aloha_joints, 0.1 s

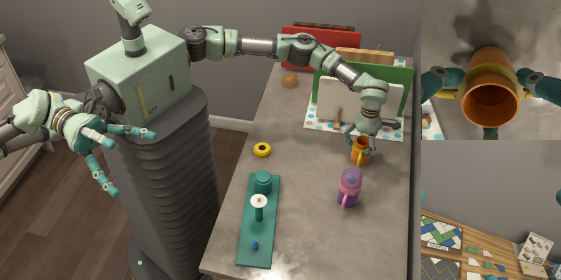R joints 17 102 29 134 -124 62 -59, 440 -344 597, 98 16 -14, 18 -98 12, 142, tips 0 -82 147, 71 41 147, -71 41 147. L joints 80 45 -90 51 -120 96 -62, 594 456 81, 0 0 -100, 78 -63 0, 62, tips 0 38 146, 34 -20 146, -34 -20 146. Torso joints 489. Base. Camera 1033 -629 1259, -53 46 -71, 72 69 -9
[1.399, 0.788, -1.564, 0.885, -2.096, 1.680, -1.088, 0.44, 0.000, 0.038, 0.146, 0.034, -0.020, 0.146, -0.034, -0.020, 0.146, 0.296, 1.782, 0.506, 2.331, -2.161, 1.077, -1.037, 1.00, 0.000, -0.082, 0.147, 0.071, 0.041, 0.147, -0.071, 0.041, 0.147, 0.489, 0.000, 0.000, 0.000]

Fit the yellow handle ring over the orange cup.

[1.401, 0.790, -1.565, 0.890, -2.097, 1.681, -1.087, 0.37, 0.000, 0.037, 0.146, 0.031, -0.018, 0.145, -0.032, -0.018, 0.146, 0.297, 1.782, 0.507, 2.331, -2.160, 1.078, -1.038, 1.00, 0.000, -0.082, 0.147, 0.071, 0.041, 0.147, -0.071, 0.041, 0.147, 0.489, 0.000, 0.000, 0.000]
